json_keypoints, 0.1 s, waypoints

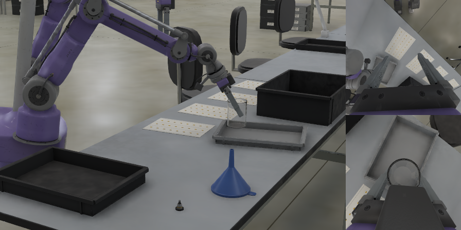R 624 -301 113, 49 -9 -87, -18 -98 -1, 70. L 408 -68 357, 0 0 -100, 0 100 0, 80. Camera -121 -2162 692, 25 92 -29, 97 -26 0
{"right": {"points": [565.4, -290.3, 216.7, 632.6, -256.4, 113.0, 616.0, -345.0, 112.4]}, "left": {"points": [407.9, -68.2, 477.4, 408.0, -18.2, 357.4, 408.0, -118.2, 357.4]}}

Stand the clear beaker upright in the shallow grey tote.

{"right": {"points": [579.5, -282.4, 217.4, 645.1, -251.6, 113.7, 632.4, -330.8, 113.2]}, "left": {"points": [407.9, -68.2, 477.4, 407.9, -18.2, 357.4, 408.0, -118.2, 357.4]}}
